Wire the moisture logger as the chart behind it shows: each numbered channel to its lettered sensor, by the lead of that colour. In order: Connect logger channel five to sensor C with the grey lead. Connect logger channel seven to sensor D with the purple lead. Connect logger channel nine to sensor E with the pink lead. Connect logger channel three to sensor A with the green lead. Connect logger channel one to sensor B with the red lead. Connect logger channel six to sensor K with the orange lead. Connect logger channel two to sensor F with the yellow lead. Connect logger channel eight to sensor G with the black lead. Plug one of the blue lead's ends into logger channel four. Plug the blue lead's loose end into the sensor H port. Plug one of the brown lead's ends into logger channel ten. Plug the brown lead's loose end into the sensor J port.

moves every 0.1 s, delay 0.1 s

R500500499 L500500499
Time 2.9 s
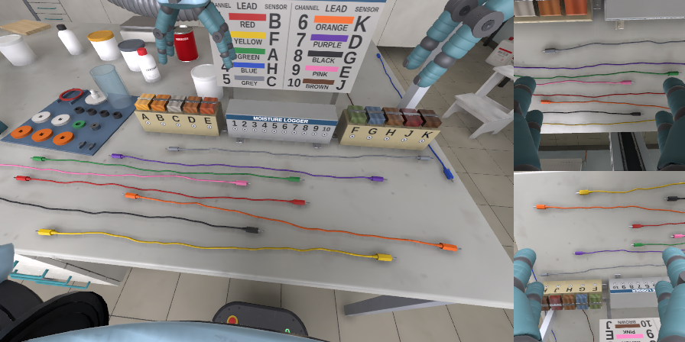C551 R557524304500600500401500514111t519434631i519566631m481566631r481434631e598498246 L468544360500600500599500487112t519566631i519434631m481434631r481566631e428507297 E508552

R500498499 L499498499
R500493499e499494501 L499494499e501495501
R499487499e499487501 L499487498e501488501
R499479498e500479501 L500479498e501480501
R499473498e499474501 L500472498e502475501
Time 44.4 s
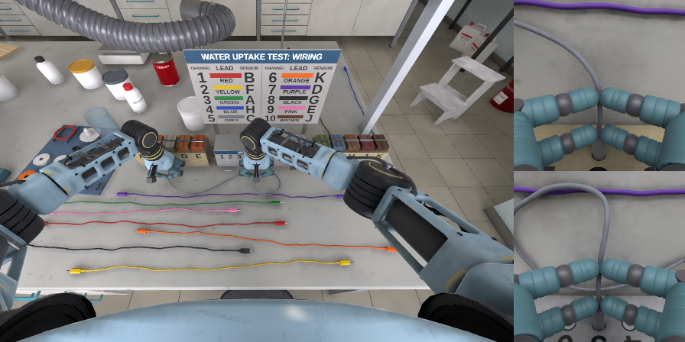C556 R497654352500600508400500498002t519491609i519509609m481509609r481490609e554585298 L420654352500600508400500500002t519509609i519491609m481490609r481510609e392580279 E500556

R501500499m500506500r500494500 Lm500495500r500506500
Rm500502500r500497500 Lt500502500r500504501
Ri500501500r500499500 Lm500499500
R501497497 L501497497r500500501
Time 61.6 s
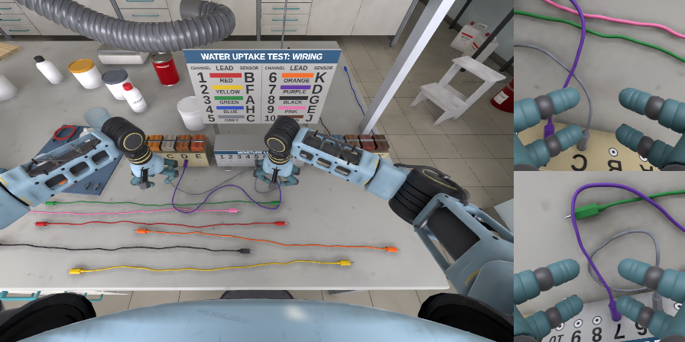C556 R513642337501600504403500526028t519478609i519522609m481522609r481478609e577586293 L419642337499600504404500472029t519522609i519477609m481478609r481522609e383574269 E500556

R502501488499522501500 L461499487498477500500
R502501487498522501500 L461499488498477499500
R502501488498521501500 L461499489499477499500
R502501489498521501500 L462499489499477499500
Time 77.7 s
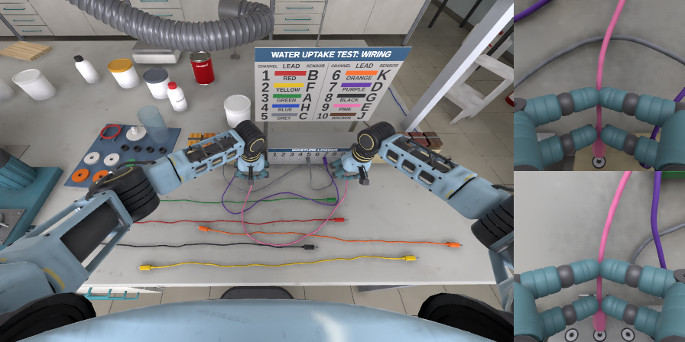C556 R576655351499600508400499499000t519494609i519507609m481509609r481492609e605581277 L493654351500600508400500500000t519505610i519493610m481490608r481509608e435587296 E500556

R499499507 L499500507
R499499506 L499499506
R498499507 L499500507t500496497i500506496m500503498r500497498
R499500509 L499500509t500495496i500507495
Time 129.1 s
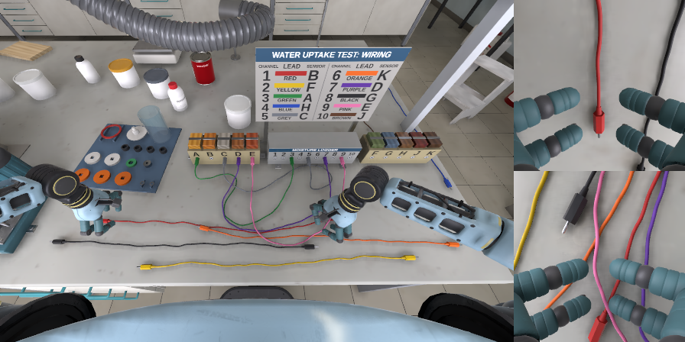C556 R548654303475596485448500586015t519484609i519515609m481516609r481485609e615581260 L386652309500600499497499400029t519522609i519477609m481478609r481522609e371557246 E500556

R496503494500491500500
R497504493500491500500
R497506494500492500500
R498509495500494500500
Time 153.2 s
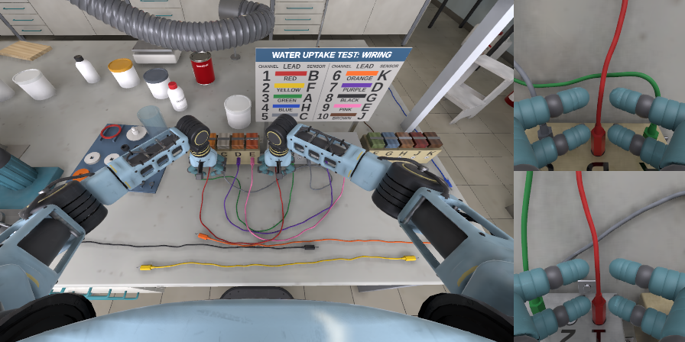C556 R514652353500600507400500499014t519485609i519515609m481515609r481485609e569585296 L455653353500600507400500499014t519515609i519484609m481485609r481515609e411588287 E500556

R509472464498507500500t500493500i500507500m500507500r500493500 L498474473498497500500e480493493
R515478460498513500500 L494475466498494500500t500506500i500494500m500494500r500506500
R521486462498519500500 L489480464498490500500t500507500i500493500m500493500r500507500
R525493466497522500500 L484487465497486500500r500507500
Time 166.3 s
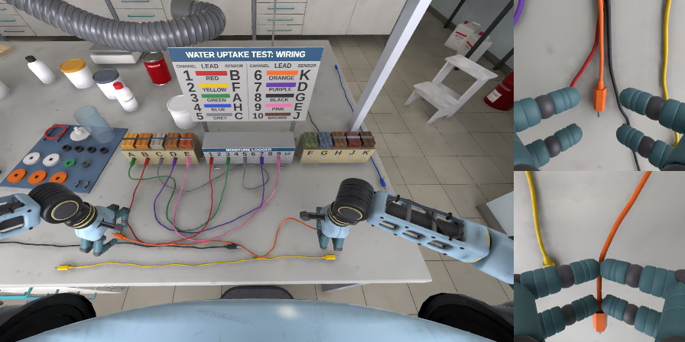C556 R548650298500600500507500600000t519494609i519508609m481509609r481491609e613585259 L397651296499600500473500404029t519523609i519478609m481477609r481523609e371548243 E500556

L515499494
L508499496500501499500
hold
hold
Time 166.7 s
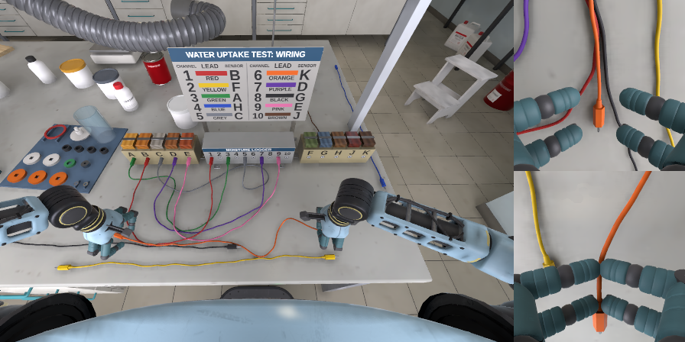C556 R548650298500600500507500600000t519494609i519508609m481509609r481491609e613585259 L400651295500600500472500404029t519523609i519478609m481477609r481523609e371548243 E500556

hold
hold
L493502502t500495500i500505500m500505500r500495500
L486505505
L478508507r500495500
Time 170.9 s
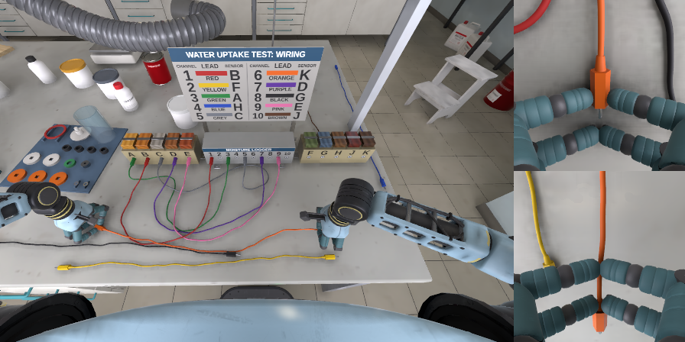C556 R548650298500600500507500600000t519494609i519508609m481509609r481491609e613585259 L366663307501600500470500405009t519513608i519488608m481493608r481506608e372561246 E500556

Lt500503500i500496500m500497500r500503500
Lt500506500i500494500m500494500r500506500
Lt500510500i500490500m500488500r500513500
Lt500510501i500490501m500489501r500512501
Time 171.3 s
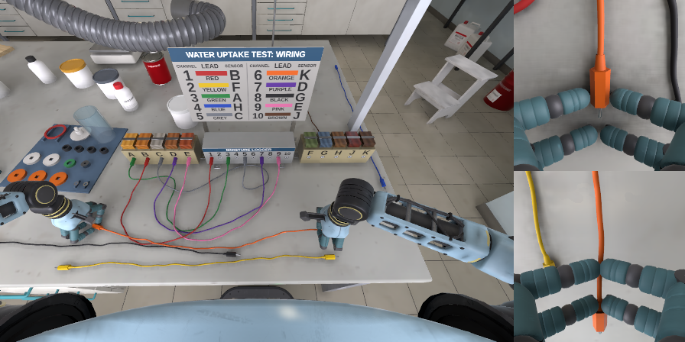C556 R548650298500600500507500600000t519494609i519508609m481509609r481491609e613585259 L365663307500600500470500405016t519517608i519484608m481490608r481510608e372562246 E500556

Lt500509501i500491501
L501498499t500508501i500491501m500494501r500506501
L501492499t500506501
L502485499r500503500
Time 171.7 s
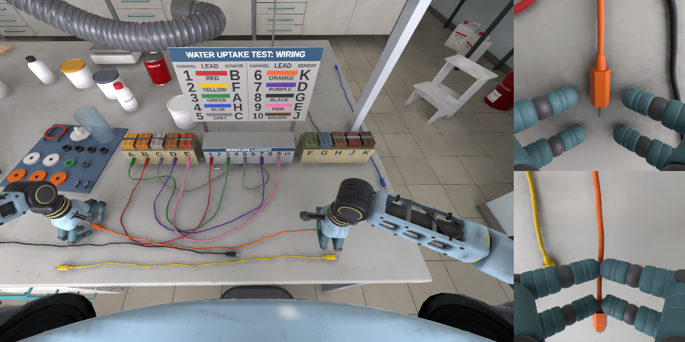C556 R548650298500600500507500600000t519494609i519508609m481509609r481491609e613585259 L365663307500600500470500405033t519525609i519476609m481480609r481521609e372562246 E500556

L509478497t500500501i500501500
L518476493t500498500i500502500r500501500
L530478489
L537481486
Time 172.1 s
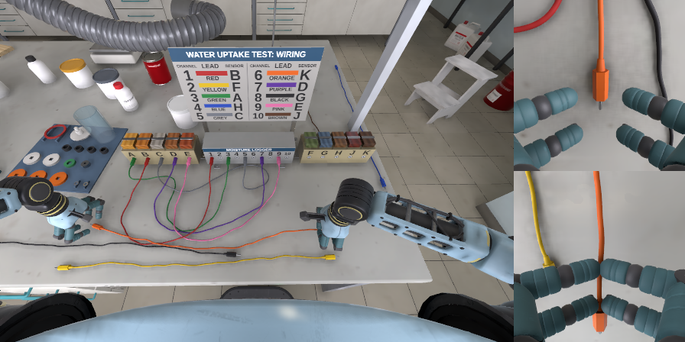C556 R548650298500600500507500600000t519494609i519508609m481509609r481491609e613585259 L368656306500600500470500405032t519524609i519476609m481478609r481523609e371556245 E500556

L537486487500501500500t500499500
L530489490
L520494493
hold
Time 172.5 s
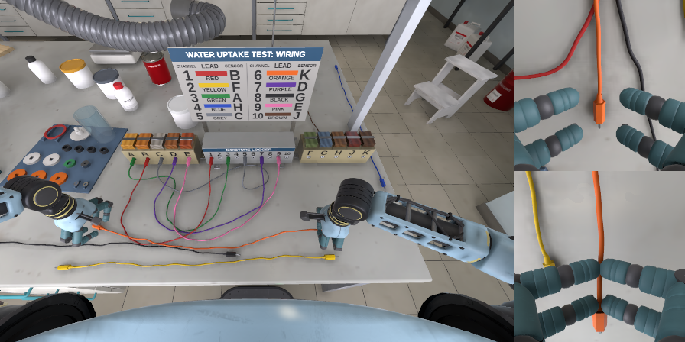C556 R547650298500600500507500600000t519494609i519508609m481509609r481491609e613585259 L379652303499600500469500405029t519523609i519477609m481478609r481523609e371549243 E500556

hold
hold
hold
L501506499500499500500t500495500i500505500m500505500r500495500
L501514499
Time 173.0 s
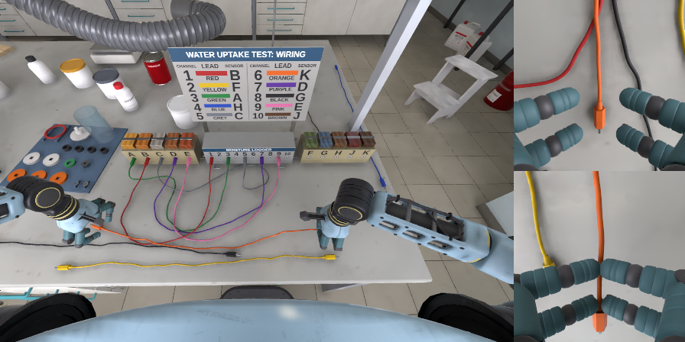C556 R548650298500600500507500600000t519494609i519508609m481509609r481491609e613585259 L380652302500600500469500405029t519523609i519477609m481478609r481523609e371549243 E500556

L501521499500499499500t500495500m500505500
L501524499t500496500i500505500m500504500r500495500
L501523498t500498499i500502499m500502499r500498499
L501519498t500497498i500505498m500505498r500495498
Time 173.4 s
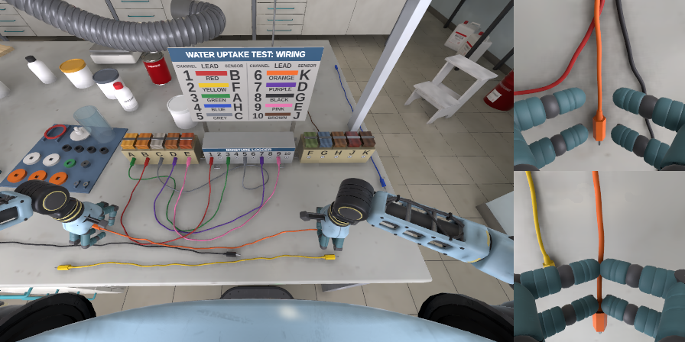C556 R548650298500600500507500600000t519494609i519508609m481509609r481491609e613585259 L380658302501600500470500405017t519517609i519483609m481484609r481517609e371555244 E500556

L501515499t500499500i500501500m500502500r500499500
L501511499t500497499i500504498m500504498r500496498
Lt500500501i500500501m500501500r500499500
Lm500498501r500501501
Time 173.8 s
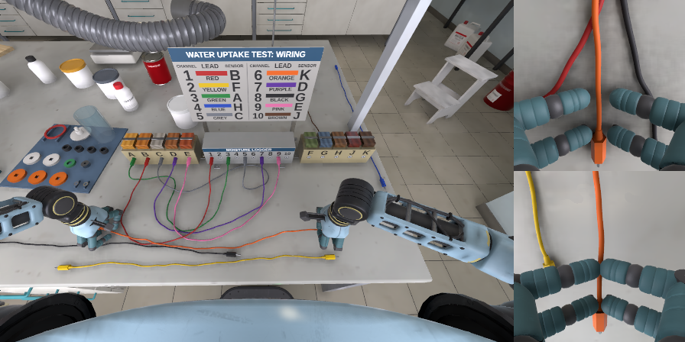C556 R548650298500600500507500600000t519494609i519508609m481509609r481491609e613585259 L380663302501600500470500405013t519515608i519485608m481487608r481514608e371558245 E500556

Li500499502m500497502r500502502
Lt500497502i500503502m500503502r500497502
hold
Li500504502
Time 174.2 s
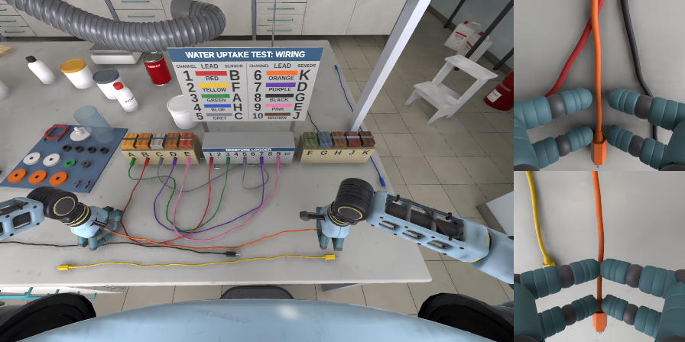C555 R547650298500600500507500600000t519494609i519508609m481509609r481491609e612585260 L380663302501600500470500405009t519513608i519487608m481488608r481513608e371558245 E500556

Lt500496501i500504501m500504501r500496501
Lt500496501i500504501m500504501r500496501
Lt500496501i500504501m500499501r500501501
Lt500496501i500504501
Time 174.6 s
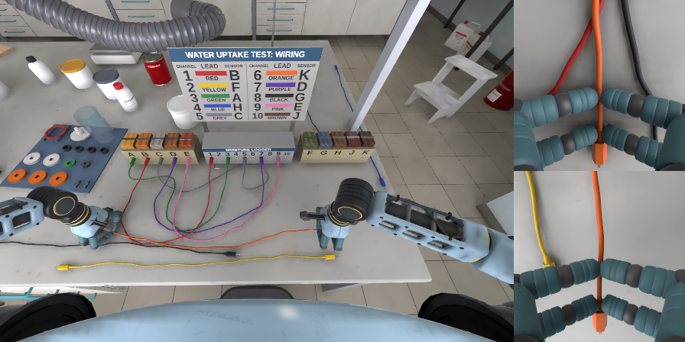C555 R547650298500600500507500600000t519494609i519508609m481509609r481491609e612585260 L380663302500600500470500405001t519508609i519491609m481491609r481510609e371558245 E500556

Li500503500
Lt500498498i500503498m500503498r500497498
Lt500497497i500506496m500507496r500493496
Lt500495496i500508494m500509495r500491495
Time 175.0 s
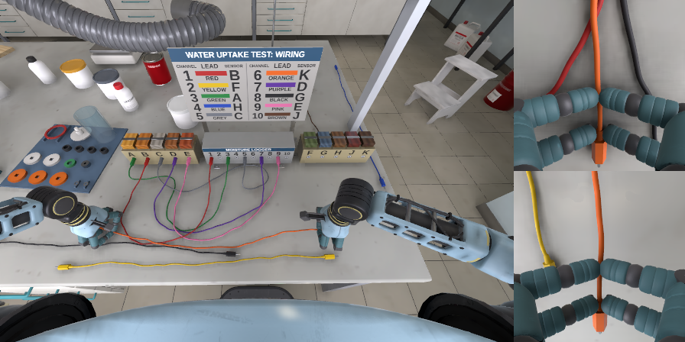C555 R547650298500600500507500600000t519494609i519508609m481509609r481491609e612585260 L380663302501600500470500405000t519507609i519492609m481490608r481510608e371558245 E500556

L500502499
L500501499
L500499499
L500496499
L501489499
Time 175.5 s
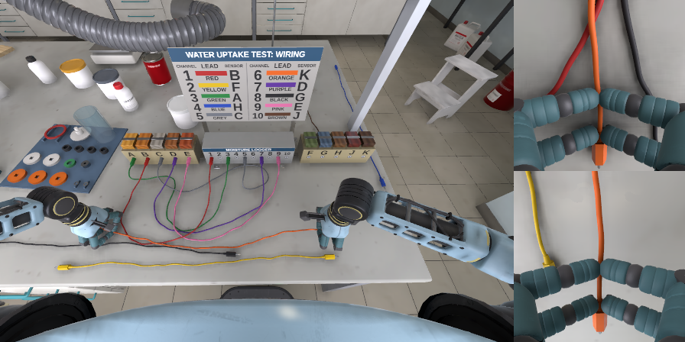C556 R547650298500600500507500600000t519494609i519508609m481509609r481491609e613585259 L380663302501600500470500405000t519507608i519492608m481492608r481509608e371558245 E500556

L502480499t500496497i500506496m500506496r500494496
L505472498t500498499i500504498m500504498r500496498
L509467497m500503498r500497498
L510469496m500504498r500496498
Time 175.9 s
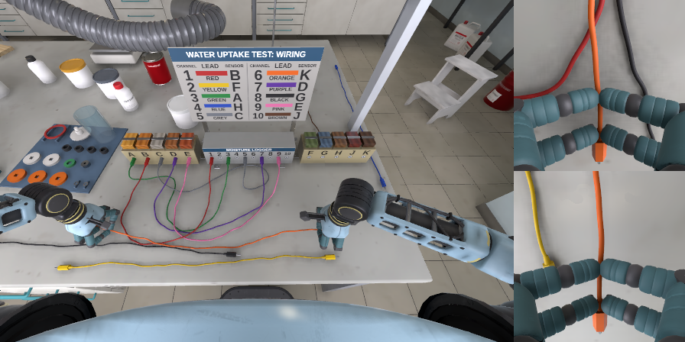C556 R548650298500600500507500600000t519494609i519508609m481509609r481491609e613585259 L381657302501600500470500405000t519507609i519492609m481492609r481509609e371554244 E500556

L509474496t500497498i500505497m500505497r500495497
L506484497i500506496m500506496r500494496
Lt500496497i500507495m500507495r500493495
Lt500497498i500505497m500504497r500496497
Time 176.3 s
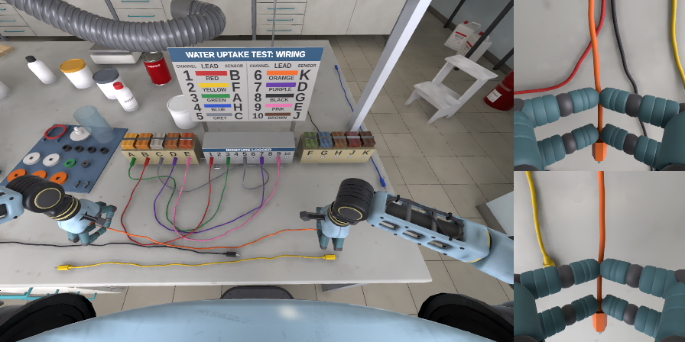C556 R548650298500600500507500600000t519494609i519508609m481509609r481491609e613585259 L383649301500600500470500405000t519507609i519492609m481492609r481509609e371546243 E500556

Lt500498499i500504498m500503498r500497498
L501499499
hold
Lr500496498
L502498499
L507493500500502501500
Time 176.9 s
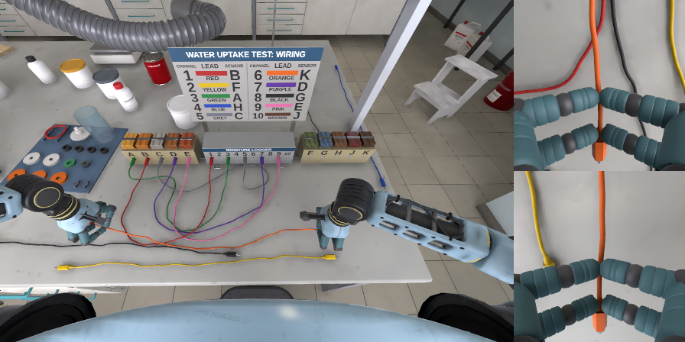C556 R548650298500600500507500600000t519494609i519508609m481509609r481491609e613585259 L384649301501600500470500405000t519507609i519492609m481492609r481509609e371546243 E500556

L514487502501504502500
L522478504501507502500
L530472506501509502500
L536468508501511501500
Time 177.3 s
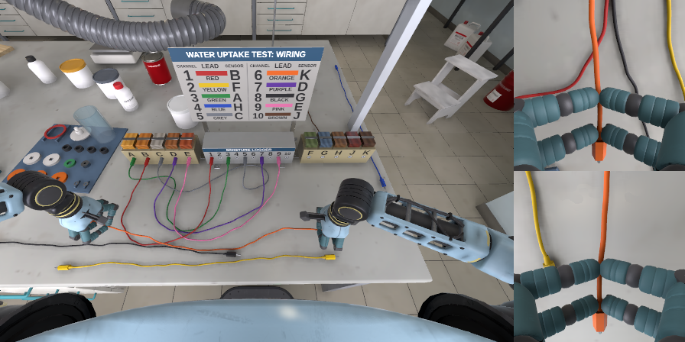C556 R548650298500600500507500600000t519494609i519508609m481509609r481491609e613585259 L388645302499600500466500406000t519507609i519492609m481492609r481509609e371544242 E500556

L540468509501513502500t500497498i500505497m500505497r500495497
L543471510501514501500i500506496m500505496r500495496
L546476512501515502500t500496497m500506496r500494496
R504498501500497500500 L548482513500515501500i500507495m500507495r500493495
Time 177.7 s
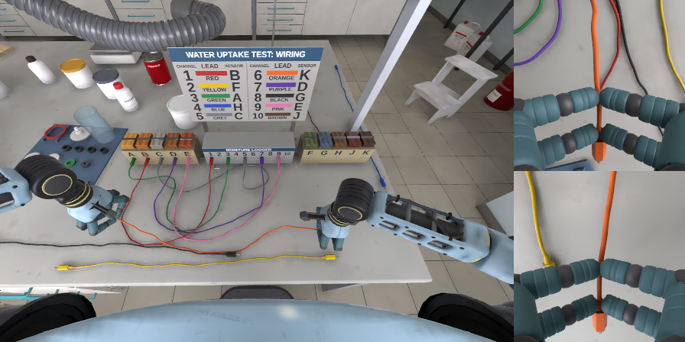C556 R548650298500600500507500600000t519494609i519508609m481509609r481491609e613585259 L399636305497600502455500411000t519507609i519492609m481492609r481509609e371545243 E500556

R508497504500493499500 L549488514501516501500
R513495508500487499500 L550493515501516501500t500497498i500504497m500504497r500496497e509554524
R517493511500482498500 L551497516501516502500
R521492513501479498500 L551499516501516502500
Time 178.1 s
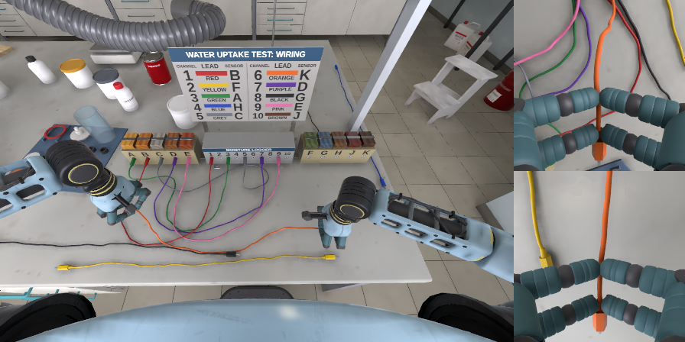C556 R550649300501600500498500600000t519494609i519508609m481509609r481491609e614583260 L416631310496600503438500421000t519507609i519492609m481492609r481509609e373563250 E500556

R523491513501477498500i500496497m500495497r500504497 L551500516502516502500
R525492514501477498500t500503498i500495497m500495496r500505496 L551501516502517501500
R525492514500476498500i500494496m500494496r500506496 L550501516502517501500
R525493516500476498500t500504497m500493495r500507495 L551501516502517501500
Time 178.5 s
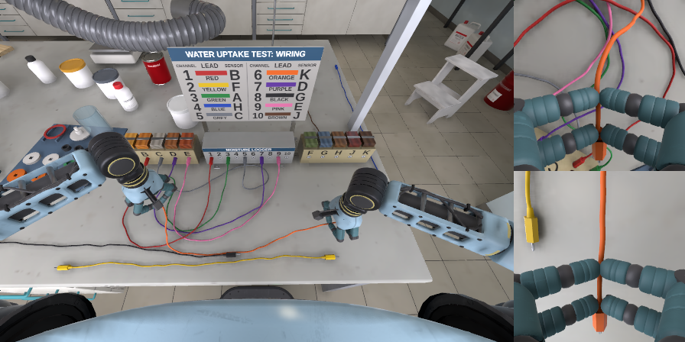C556 R556646303503600501477500597000t519494608i519508609m481509609r481491609e616579259 L430631315495600505427500432000t519507609i519492609m481492609r481509609e378575258 E500556

R524495516500476498500t500502498i500496497m500496497r500504497 L550501517502516501500
R525497517501476498500t500502499i500497498m500496498r500504498 L550501517502516501500
R525499518501476498500 L550500517501516500500
R525500518502476498500 L550500516501516500500
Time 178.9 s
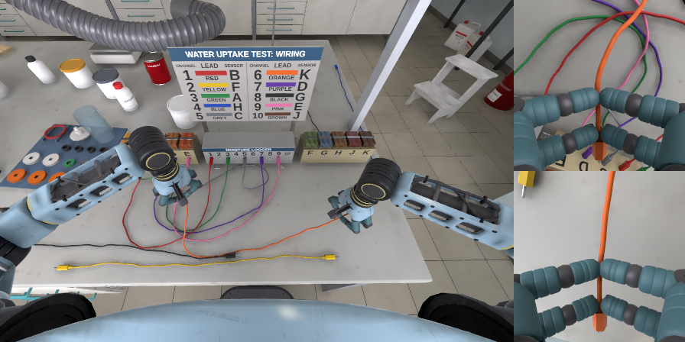C556 R565645310504600502449500586000t519494608i519508609m481509609r481492609e619574258 L448632321495600507414499449000t519507609i519492609m481492609r481509609e392587272 E500556

R525500518502476498500m500496497 L550500516500517500500
R525500519502476498500 L549500516501517500500
R525501519501476499500 L549500517501517500500
R525501519501476499500 L549501517501516499500
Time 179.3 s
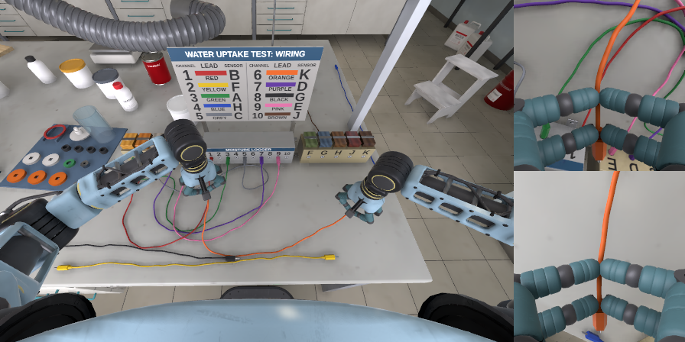C556 R572645315505600505430500572000t519494609i519508609m481509609r481492609e619572258 L462632326496600508407499463000t519507609i519492609m481492609r481509609e401590280 E500556

R526501519501476499500 L549501517500516499500
R526500519502476499500 L549500517500516499500
R525500520501476499500 L548500517501516499500
R525500520501476499500 L544504517501515499500
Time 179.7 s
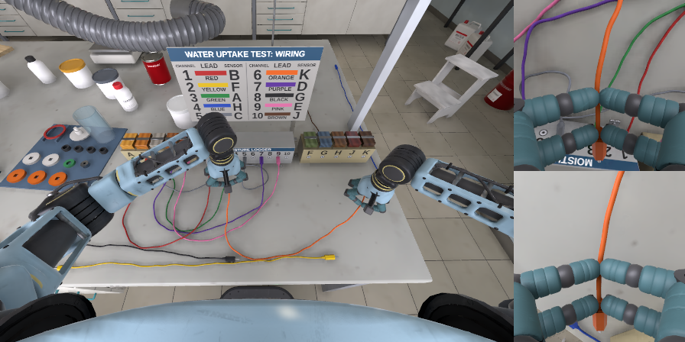C556 R580646322504600507414500550000t519494609i519508609m481509609r481492609e620570257 L477632332497600508402499480000t519507609i519492609m481492609r481509609e414590288 E500556

R525501520501476499500 L539509517501513499500
R525500520501476500500 L529518517501510499500
R525501521500477500500 L519526516501507499500
R523503523500478499500e495502512 L509532515501504499500
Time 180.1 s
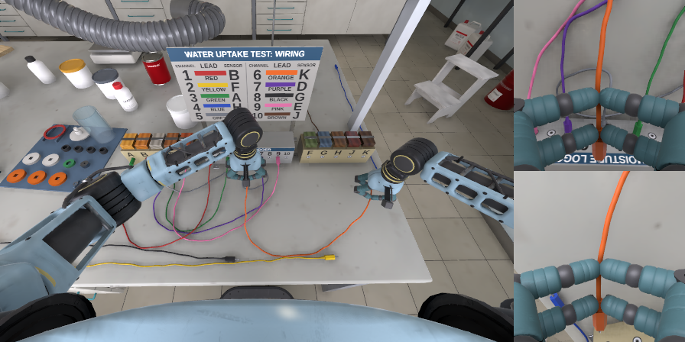C556 R588646329502600509403500526000t519494609i519508609m481509609r481492609e620569258 L491635338499600508400499495000t519507609i519492609m481492609r481509609e426589293 E500556

R521506525500480499500 L503534513
R515512530501485499500 L499534512
R509517533 L498533511
R503519531501496500500 L498530510
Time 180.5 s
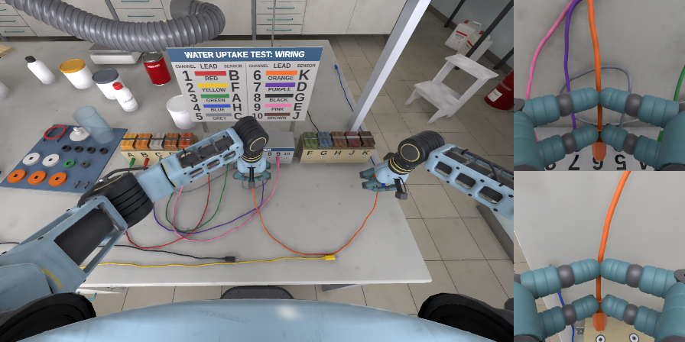C556 R595649337500600508400500503000t519494609i519508609m481509609r481492609e618571262 L494646343499600508400499499000t519507609i519492609m481492609r481509609e431590293 E500556

R500517525 L498525508
R499511516 L497517505
hold
hold
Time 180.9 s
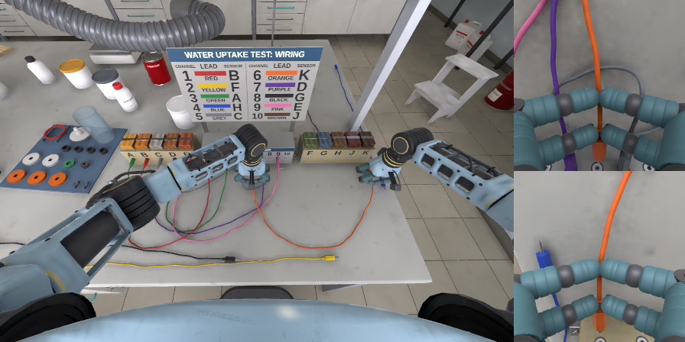C556 R596654346499600509400499500000t519494609i519508609m481509609r481492609e612576269 L493654346499600508400500499000t519507609i519492609m481492609r481509609e434591292 E500556

hold
hold
hold
hold
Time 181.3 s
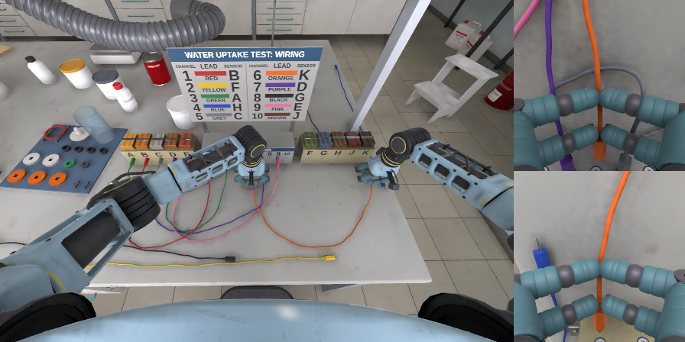C556 R596655347500600509400500500000t519494609i519508609m481509609r481492609e612577270 L493655346500600509400500499000t519507609i519492609m481492609r481509609e434592293 E500556

R498498499
R498498499 L498499499
hold
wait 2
R499499500
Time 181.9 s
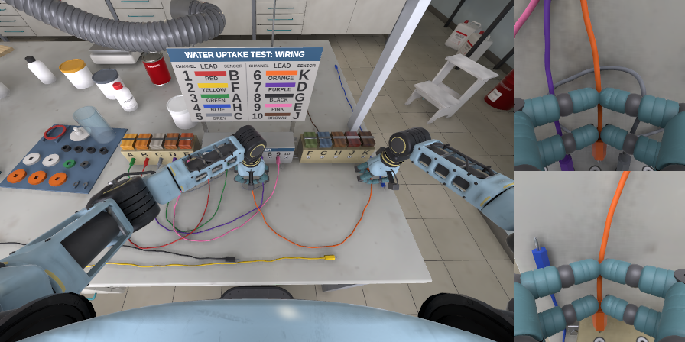C556 R596655347500600509400500500000t519494609i519508609m481509609r481492609e612577270 L493655346500600509400500499000t519507609i519492609m481492609r481509609e434592292 E500556

R499499502 L500499501
R499499504 L500499503
R499499505499499499500 L500499505
R499498506 L500499506500501500500
R499498507 L500499506
